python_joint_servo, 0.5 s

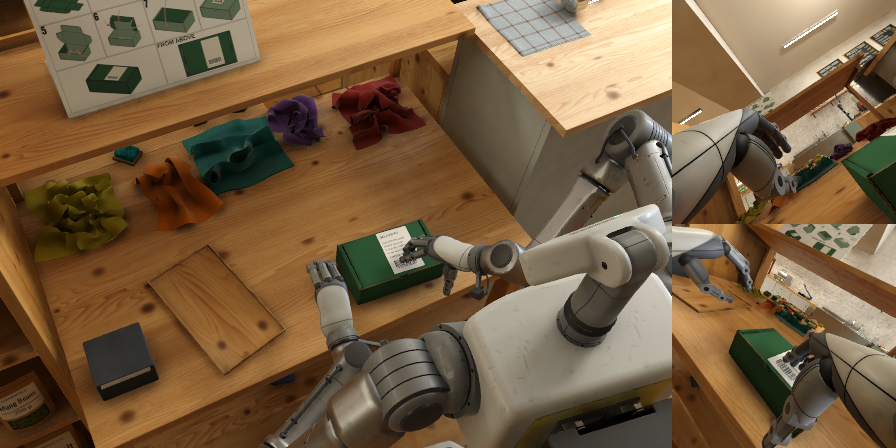R joints 74 40 -127 123 -21 -60 127, 460 -8 79, 14 23 -96, 82 51 24, 104, tips 9 -10 133, 25 110 136, 7 113 135, -12 113 131. L joints -8 46 -43 136 113 58 -92, 481 226 129, 85 3 -53, -53 -2 -85, 35, tips 14 -25 134, 25 -76 135, 6 -77 135, -11 -77 131. Torso joints 803. Base. Camera -277 500 1433, 55 -21 -81, -29 -95 5
right.servo_j([1.299, 0.704, -2.209, 2.153, -0.363, -1.042, 2.222])
right.gripper.move(0.104)
right.move_thumb(0.009, -0.010, 0.133)
right.move_index(0.025, 0.110, 0.136)
right.move_middle(0.007, 0.113, 0.135)
right.move_ring(-0.012, 0.113, 0.131)
left.servo_j([-0.136, 0.808, -0.746, 2.369, 1.967, 1.004, -1.607])
left.gripper.move(0.035)
left.move_thumb(0.014, -0.025, 0.134)
left.move_index(0.025, -0.076, 0.135)
left.move_middle(0.006, -0.077, 0.135)
left.move_ring(-0.011, -0.077, 0.131)
torso.move(0.803)
base.move(0.000, 0.000, 0.000)

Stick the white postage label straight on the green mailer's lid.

right.servo_j([1.267, 0.689, -2.213, 2.123, -0.384, -1.042, 2.226])
right.move_index(0.024, 0.112, 0.135)
right.move_middle(0.006, 0.113, 0.135)
right.move_ring(-0.011, 0.113, 0.131)
left.servo_j([-0.143, 0.896, -0.697, 2.362, 2.008, 0.974, -1.536])
left.gripper.move(0.045)
left.move_thumb(0.013, -0.020, 0.134)
left.move_index(0.025, -0.081, 0.135)
left.move_middle(0.006, -0.082, 0.135)
left.move_ring(-0.011, -0.082, 0.131)
